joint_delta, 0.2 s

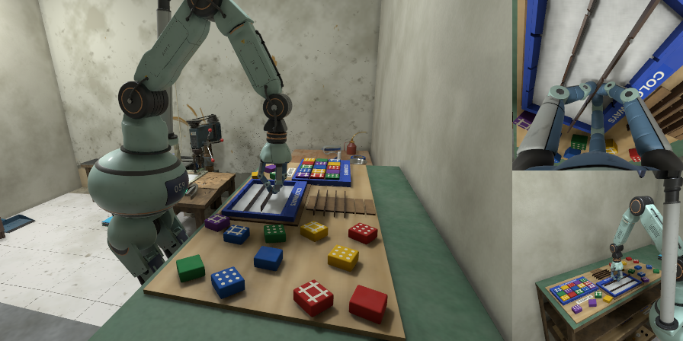R joints 3 33 114 -2 30 1, 415 -31 48, -7 -2 -100, 100 -5 -7, 0, tips 0 -10 145, 3 3 144, -7 3 144. Torso joints 284. Base. Camera 597 -852 366, -27 92 -29, 96 26 -5

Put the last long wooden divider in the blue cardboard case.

R501503497505501495525t500522485i474484476m526485477 B500500500
